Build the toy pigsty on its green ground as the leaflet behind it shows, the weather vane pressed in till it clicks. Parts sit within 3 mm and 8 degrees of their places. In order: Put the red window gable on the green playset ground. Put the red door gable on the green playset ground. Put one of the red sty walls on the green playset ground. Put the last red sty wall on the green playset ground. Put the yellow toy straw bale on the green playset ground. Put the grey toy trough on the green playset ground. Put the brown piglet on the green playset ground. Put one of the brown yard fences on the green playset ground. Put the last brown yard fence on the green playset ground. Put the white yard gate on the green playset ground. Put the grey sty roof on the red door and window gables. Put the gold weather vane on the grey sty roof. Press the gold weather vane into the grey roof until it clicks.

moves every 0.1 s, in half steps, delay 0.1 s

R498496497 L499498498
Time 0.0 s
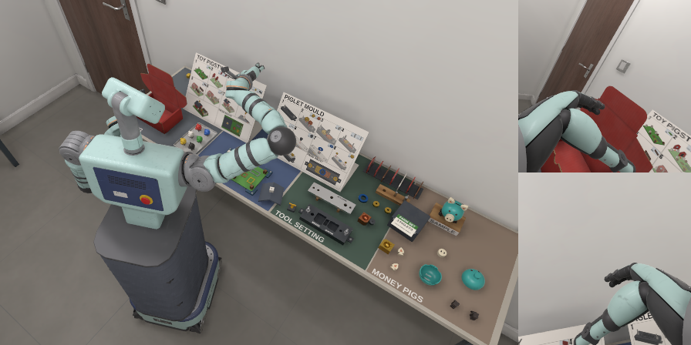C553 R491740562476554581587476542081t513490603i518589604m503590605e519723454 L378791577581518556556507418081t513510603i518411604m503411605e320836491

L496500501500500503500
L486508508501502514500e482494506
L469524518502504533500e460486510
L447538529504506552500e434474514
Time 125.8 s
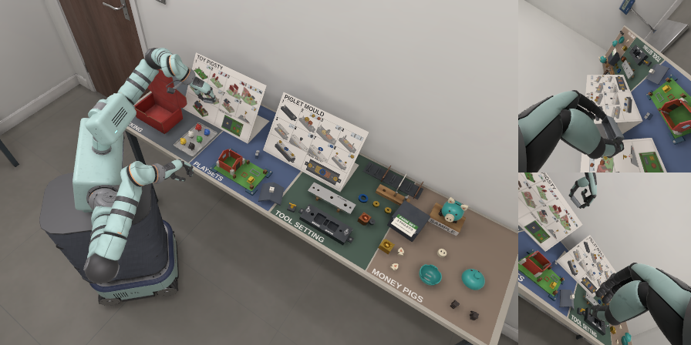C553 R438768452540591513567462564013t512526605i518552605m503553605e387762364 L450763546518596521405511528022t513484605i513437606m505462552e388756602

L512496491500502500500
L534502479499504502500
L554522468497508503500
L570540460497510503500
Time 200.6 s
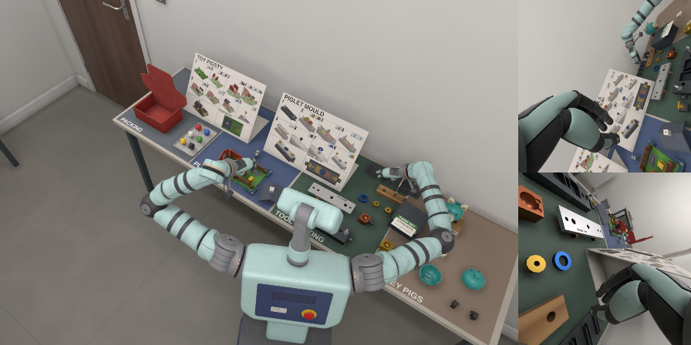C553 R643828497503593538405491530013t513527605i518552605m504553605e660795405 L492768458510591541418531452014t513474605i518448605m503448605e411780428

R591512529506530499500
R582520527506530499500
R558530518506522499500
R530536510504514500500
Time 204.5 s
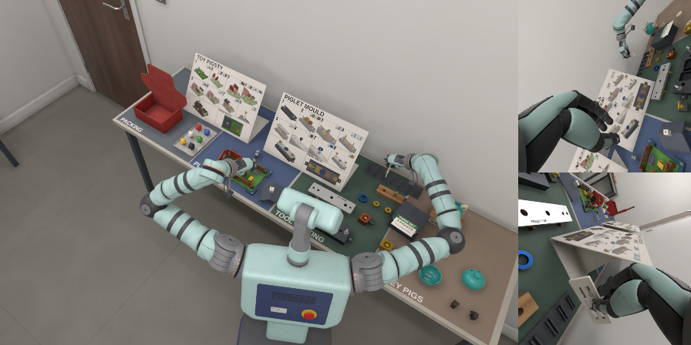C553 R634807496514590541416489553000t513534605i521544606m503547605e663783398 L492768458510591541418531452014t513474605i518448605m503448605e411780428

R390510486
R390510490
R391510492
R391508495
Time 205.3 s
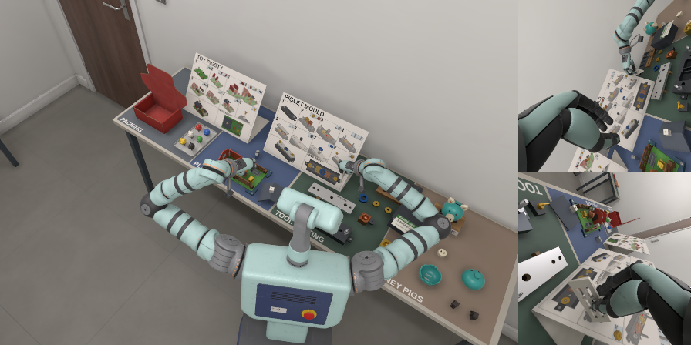C553 R586812493515590540416490553000t513533605i523542605m504547605e653787418 L492768458510591541418531452014t513474605i518448605m503448605e411780428

R394510500
R394508500
R392508501
R392508501t504521491i494488494
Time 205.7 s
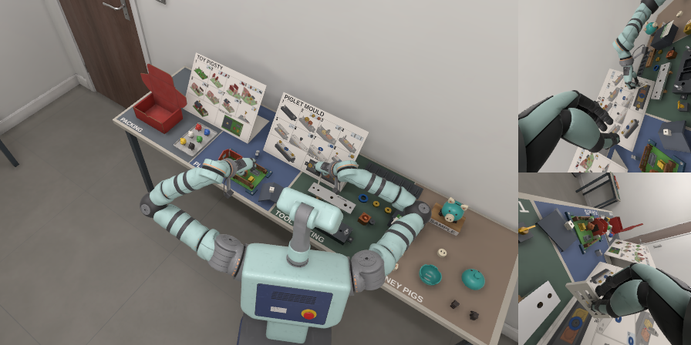C553 R562815493514590540416490553000t513533605i523541605m505547605e638789433 L492768458510591541418531452014t513474605i518448605m503448605e411780428

R394508500
R393508502t505521491i496488494
R394510507i501490496m499496498
R395510513i503491496
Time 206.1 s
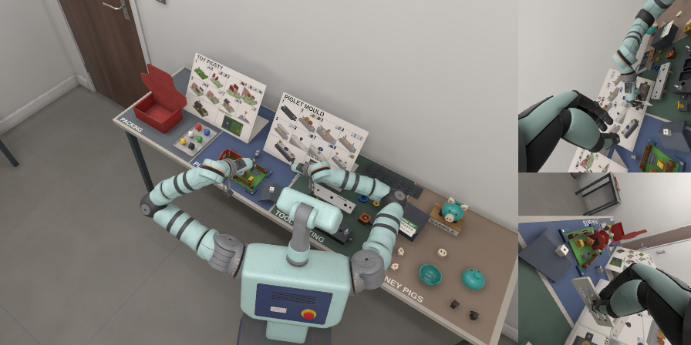C553 R538817494515590540416490553000t512533605i514544605m504544604e619790445 L492768458510591541418531452014t513474605i518448605m503448605e411780428

R398510521
R401510531i500487494
R407514539
R417530540
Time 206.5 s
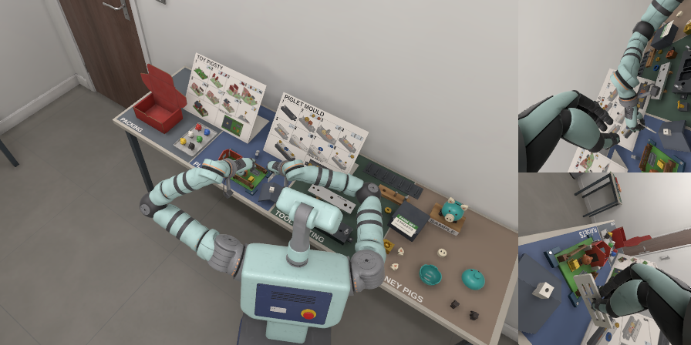C553 R515821499515591540416490553000t514534605i517546606m503545604e596792450 L492768458510591541418531452014t513474605i518448605m503448605e411780428

R432546535
R463554523e452526499
R489552509t503519491
R503534501
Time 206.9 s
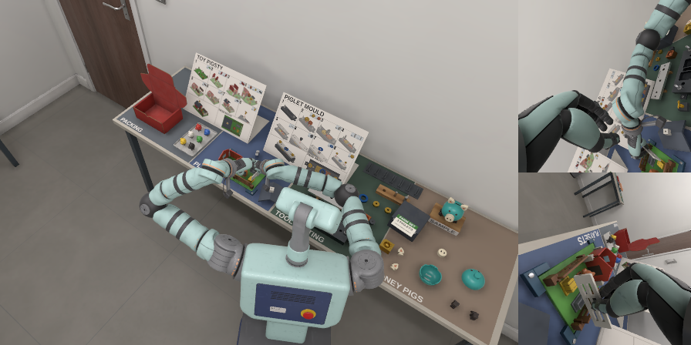C553 R502831505515590540416490553000t514534605i517546606m503545604e585797450 L492768458510591541418531452014t513474605i518448605m503448605e411780428

R503514498
R503502498500500500500
hold
hold
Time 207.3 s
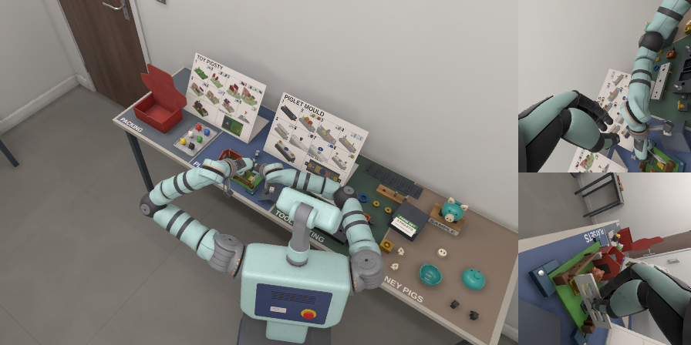C553 R502835505514590540416490553000t514534604i517546606m503545604e585798450 L492768458510591541418531452014t513474605i518448605m503448605e411780428

hold
Rt502519492
hold
hold
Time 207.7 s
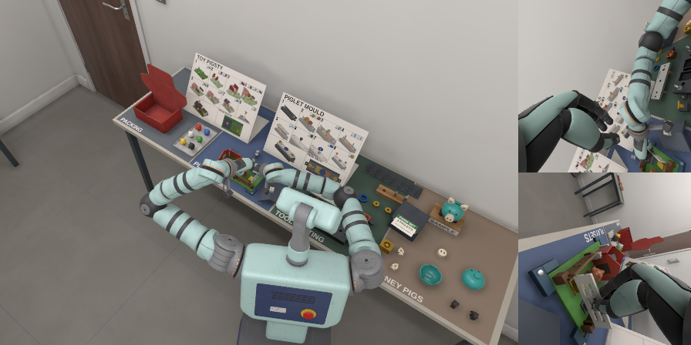C553 R502835506514590540416490553000t513534604i517546606m503545604e585798450 L492768458510591541418531452014t513474605i518448605m503448605e411780428

hold
hold
R505498497
hold
hold
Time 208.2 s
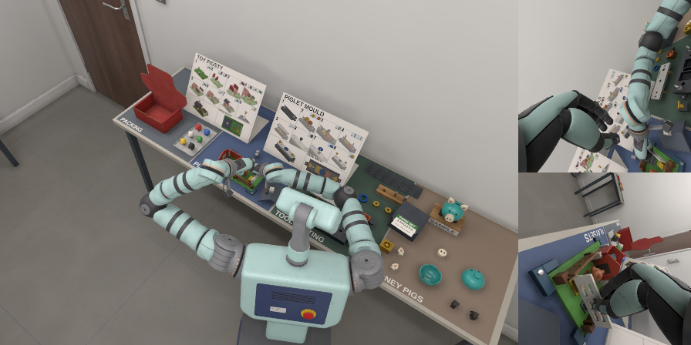C553 R503835506514590540416490553000t513534605i517545606m503545604e586798450 L492768458510591541418531452014t513474605i518448605m503448605e411780428

hold
R499498498496496493500
R497502499491492489500
R499502498
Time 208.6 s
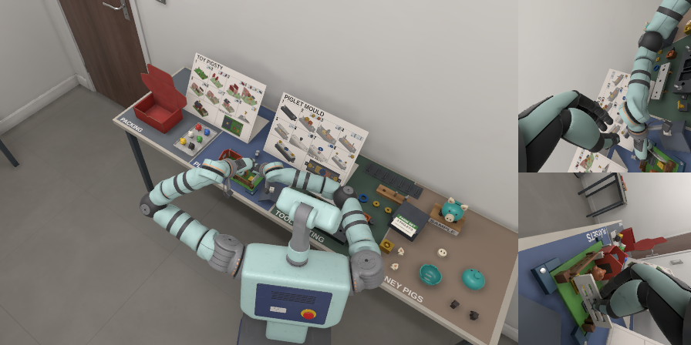C553 R502836506517591538414495551000t513534605i517545606m503545604e583797450 L492768458510591541418531452014t513474605i518448605m503448605e411780428

R501500497
R503500498
R503502498
hold
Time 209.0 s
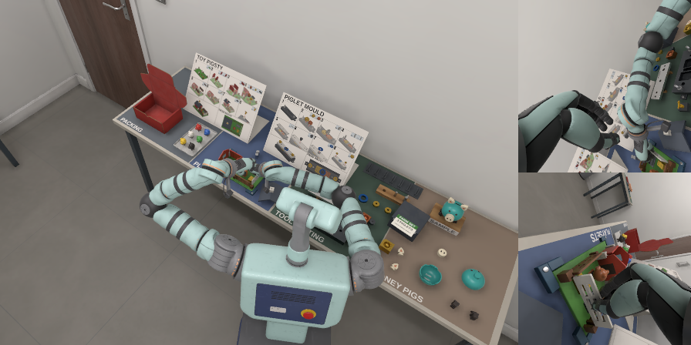C553 R503837506518591537414496550000t513534605i517545606m503545604e583798450 L492768458510591541418531452014t513474605i518448605m503448605e411780428

R501500497
R501502497
R502504496
hold
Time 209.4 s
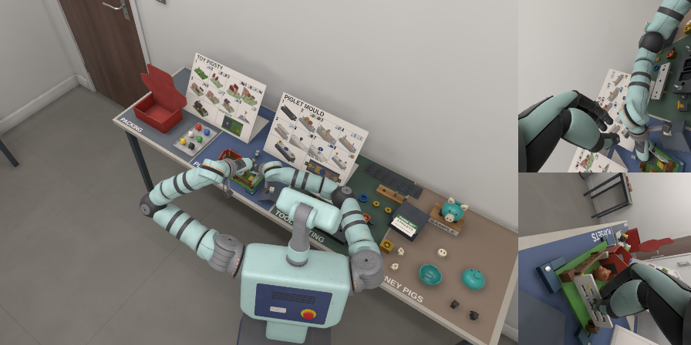C553 R502838506518591537414496550000t513534605i517545606m503546604e583798449 L492768458510591541418531452014t513474605i518448605m503448605e411780428

hold
hold
R501504497
R501510497
R502512499t501519492i500486494m501496499
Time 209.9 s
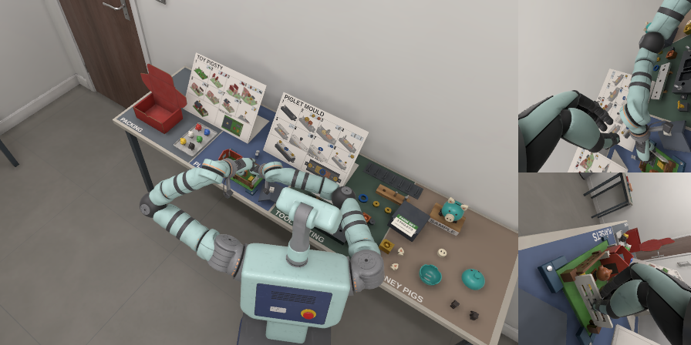C553 R502839506518591537414496550000t513534605i517545606m503546604e583799449 L492768458510591541418531452014t513474605i518448605m503448605e411780428

R502512499t501515494i500489496m500497499
R502506496t500505499i499496499m500499500
Rt499500500i497501500m499501500
Rt500499500i498501500m500501500
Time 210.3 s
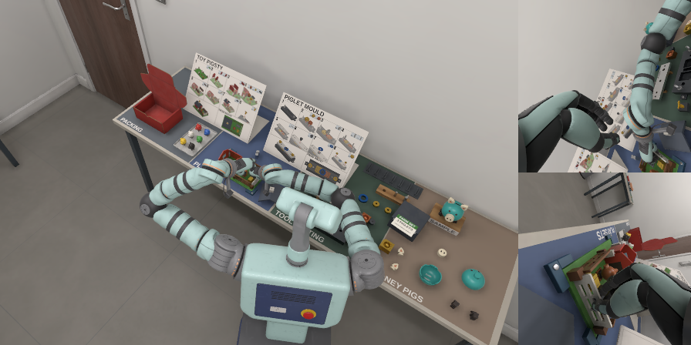C553 R502842506517591537414496550000t513533605i519546606m503546605e583801449 L492768458510591541418531452014t513474605i518448605m503448605e411780428

Rt500499499i499502499m500502499
Rt500498499i499502499m500503499
Rt500494499i499506499m500506500
Ri500506500m500505501
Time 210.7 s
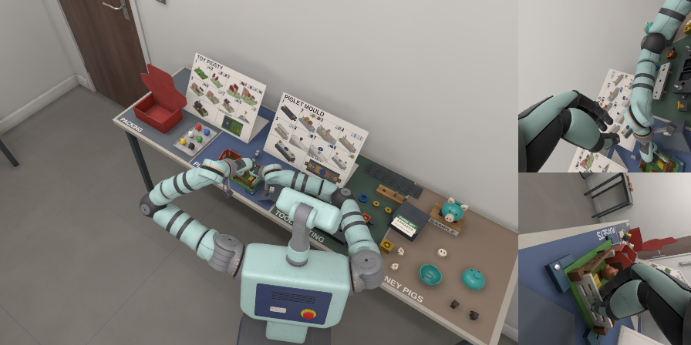C553 R502842506518591537414496550005t513531604i517548605m503549604e583801449 L492768458510591541418531452014t513474605i518448605m503448605e411780428

Rt500496500i501504500m500502501
hold
hold
Ri500499500
Rm500501500
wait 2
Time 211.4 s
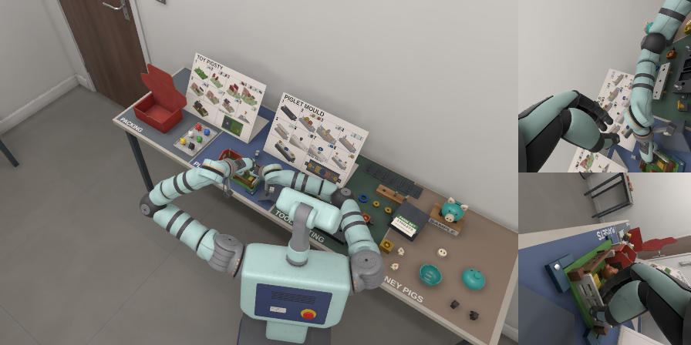C553 R502842506518591537414496550014t513526604i518552605m503552605e583801449 L492768458510591541418531452014t513474605i518448605m503448605e411780428

R502476496
R506454494
R521436485501502502500
R539426471502504503500 L503500498t500502500i500498500m500497500
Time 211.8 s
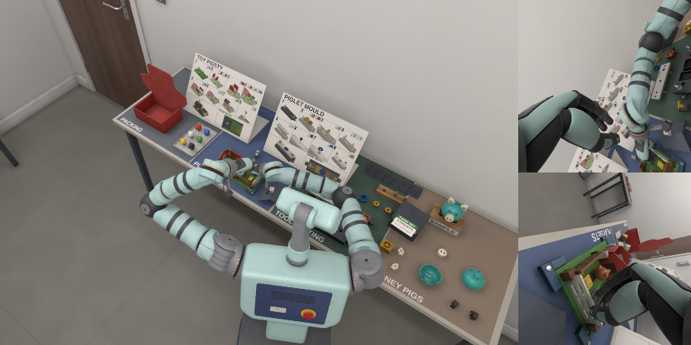C553 R504833504517591537414496551014t513526604i518552605m503553605e586797450 L492768458510591541418531452014t513474605i518448605m503448605e411780428

R557428460501504506500 L510514505501506502500t500508500i500492500m500492500
R568434451501504506500 L517530513500512504500i500492500m500492500
R572442449501506506500 L524552523501518509500
R574444449501506506500e582468484 L531568530502522511500e529574543
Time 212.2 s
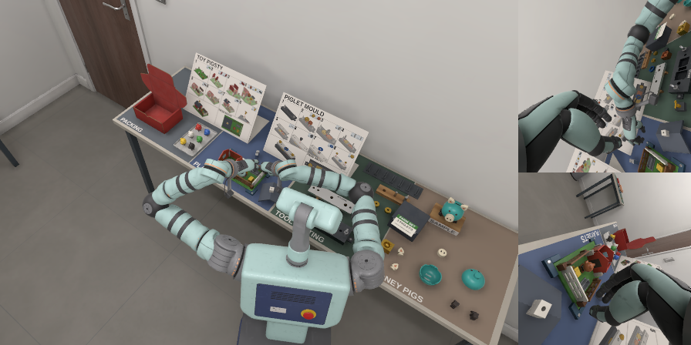C553 R518820495514591539416490554014t513526604i518552605m503553605e603791449 L495775462510591541413528460029t513481605i518440605m503440605e413787433

R575444446501506506500 L534578536502526511500e539584544
R575444446501506506500 L537580536502528511500e542588537
R575446446501506506500 L537580536502526511500t500501500e545588531
R577444445500506504500 L535580535502526511500e547584523
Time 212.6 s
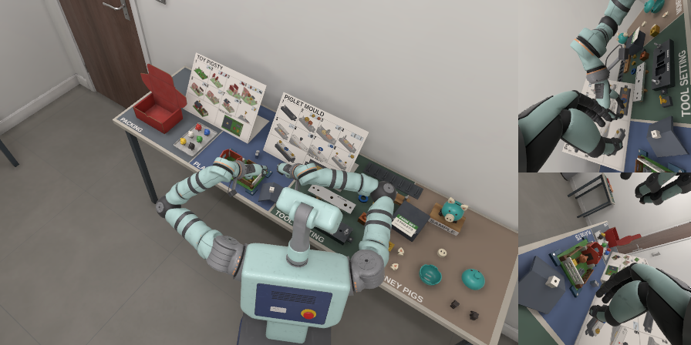C553 R534808484511591540419485557014t513526604i518552605m503553605e621783444 L502794471511591539405521479030t512482605i518439605m503439605e421806441

R576444444500506504500 L535580535502528511500e547580515
R574444445500506507500 L535580537502528511500e550574512
R575446446500506507500 L535580537502528511500e551568506
R575446446501504506500 L534580536502526511500e552560503
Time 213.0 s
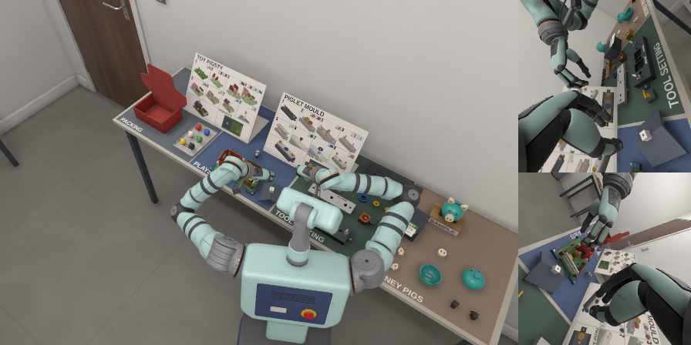C553 R550796473508591540423480560014t513526604i518552605m503553605e637776433 L510812479513592537401513500031t512482605i518439605m503439605e432822444

R574444445501504506500 L533580534504526510500e550554502
R575446446499506506500 L532576532504526510500e548546501
R573446448499506506500 L524562523503520508500e537534498
R573444448501506506500 L512546512501512506500e525526494
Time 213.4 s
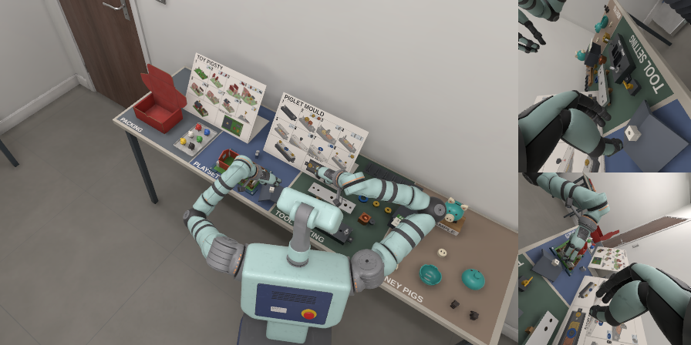C553 R567785462505591541426476563014t513526604i518552605m503553605e652769415 L516829486513593535402507519031t512482605i518439605m503439605e441832444

R572444446501506506500 L505528504502506503500
R572444446500506507500 L502510499
R569448448500506507500 L499502498
R563452454500504504500
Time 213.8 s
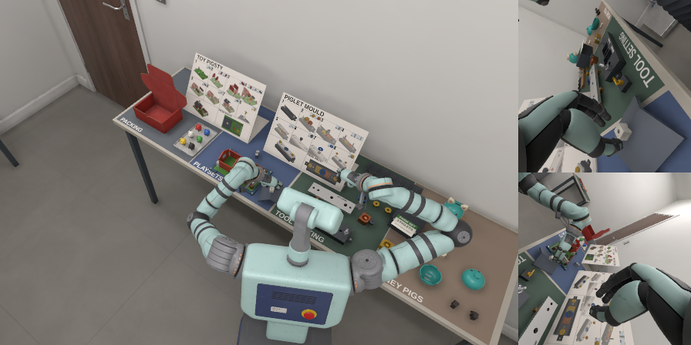C553 R582774451502591542430471566014t513526604i518552605m503553605e661765389 L517834487513593536403505522031t512482605i518439605m503439605e443835442

R549460465500504504500
R534472475
R518484487
hold
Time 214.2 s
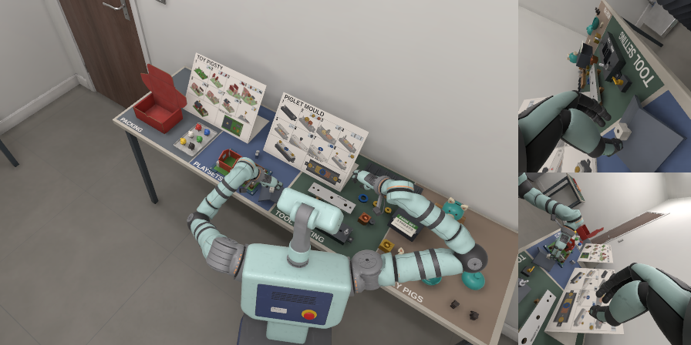C553 R591768446500591542432469567014t513526604i518552605m503553605e661762372 L517834487513593536403505522031t512482605i518439605m503439605e443835442

hold
hold
hold
hold
R498498497 L498496497
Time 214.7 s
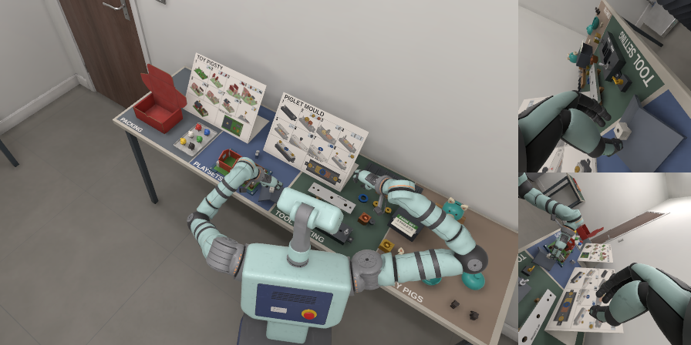C553 R591768446501591542432469567014t513526604i518552605m503553605e661762372 L517834487513593536403505522031t512482605i518439605m503439605e443835443

R496500498 L498496497
hold
hold
hold
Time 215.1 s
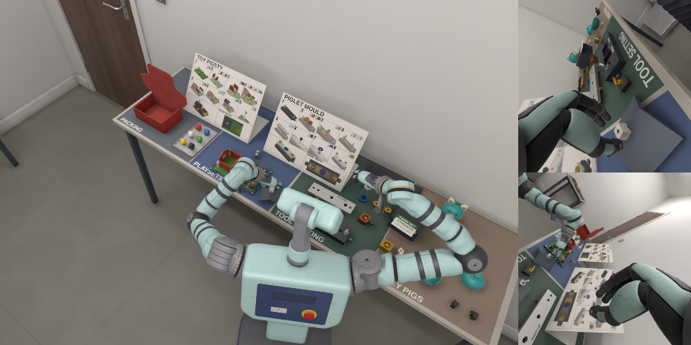C553 R590768446501591542432469567014t513526604i518552605m503553605e661762372 L517834487513593536403505522031t512482605i518439605m503439605e443835442

L500510500
L502522499500502500500t500499500
L502526499t501494499i500503500m500502500
L499520498t500498500i500502500
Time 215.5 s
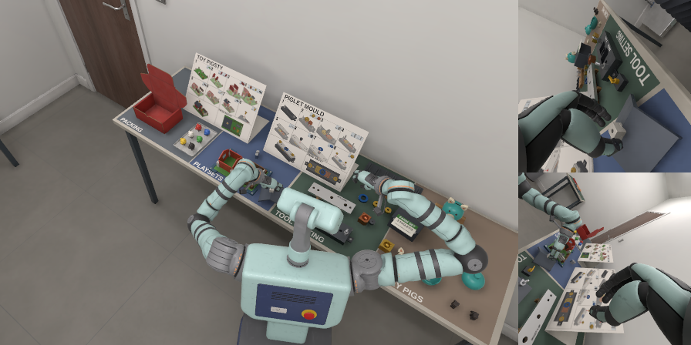C553 R590768446501591542432469567014t513526604i518552605m503553605e661762372 L517838487513593535403505523029t513481605i518440605m503439605e443837441

L499510498i500501500
L499502498
Lt500501500
Lt500497500i500503500m500503500
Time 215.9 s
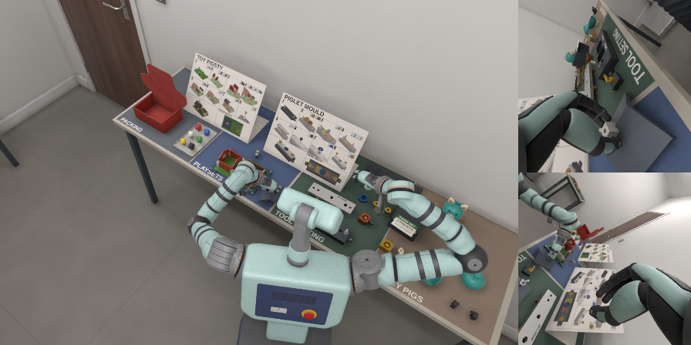C553 R590768446501591542432469567014t513526604i518552605m503553605e661762372 L517840487513593535403505523027t513480605i518441605m503441605e443838440

Lt500495500i500505500m500505500
Lt500495500i500505500m500505500
Lt500495500i500505500m500505500
Lt500495500i500505500m500505500
Lt500499500i500505500m500505500
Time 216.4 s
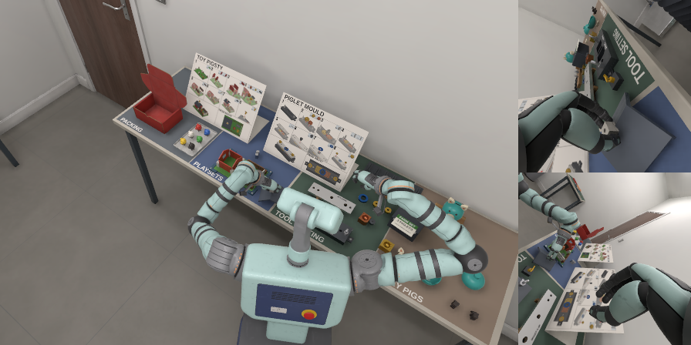C553 R590768446501591542432469567014t513526604i518552605m503553605e661762372 L517840487513593535403505523016t513475605i518447605m503447605e443838440

Lt500493498i500504499m501502499
Lt502481493i500510496m501505497
Lt503470486i499516492m501508495
Lt504469485i499519491m500510495
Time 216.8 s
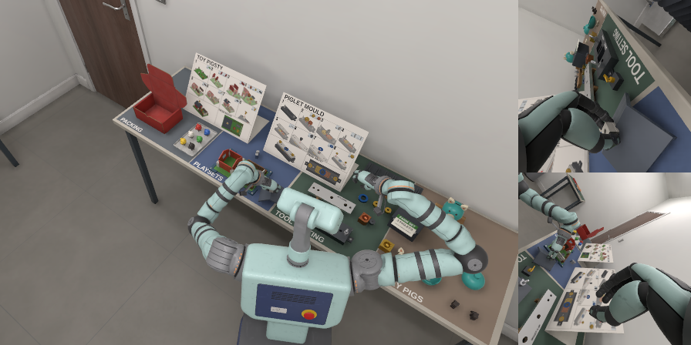C553 R590768446501591542432469567014t513526604i518552605m503553605e661762372 L517840487513593536403505523013t513474604i518448605m504448605e443838440

Li499520491m500511495
hold
hold
L497474499
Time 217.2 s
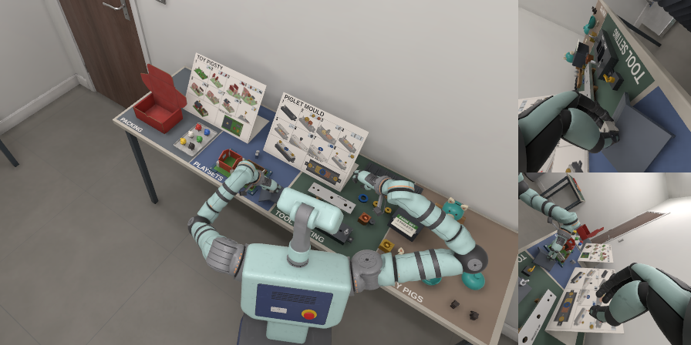C553 R590768446501591542432469567014t513526604i518552605m503553605e661762372 L517840487513593536403505523012t513472604i516448605m503448605e443838440

L495450503500498500500
L486438511497486499500e492462526
L475434520494472499500e489458523
L467442530494464499500
